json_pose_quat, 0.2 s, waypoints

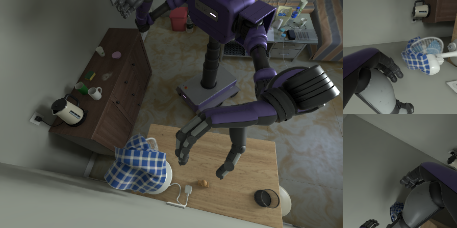R 642 -33 543, 17 97 17, 99 -16 -5, 168, tips 26 -18 216, 37 182 218, 7 183 219, -22 184 213, -49 181 180. L 892 871 479, 75 38 -54, -51 85 -11, 90, tips 26 -23 218, 37 -140 219, 7 -140 219, -22 -141 213, -48 -144 191. Camera 982 926 992, -18 -44 -88, -83 55 -11
{"right": {"position": [0.642, -0.033, 0.543], "rotation": [0.509, -0.502, -0.402, -0.573], "gripper": 0.168, "thumb": [0.026, -0.018, 0.216], "index": [0.037, 0.182, 0.218], "middle": [0.007, 0.183, 0.219], "ring": [-0.022, 0.184, 0.213], "little": [-0.049, 0.181, 0.180]}, "left": {"position": [0.892, 0.871, 0.479], "rotation": [0.470, -0.259, 0.839, 0.082], "gripper": 0.090, "thumb": [0.026, -0.023, 0.218], "index": [0.037, -0.140, 0.219], "middle": [0.007, -0.140, 0.219], "ring": [-0.022, -0.141, 0.213], "little": [-0.048, -0.144, 0.191]}}

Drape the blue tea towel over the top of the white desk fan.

{"done": true}
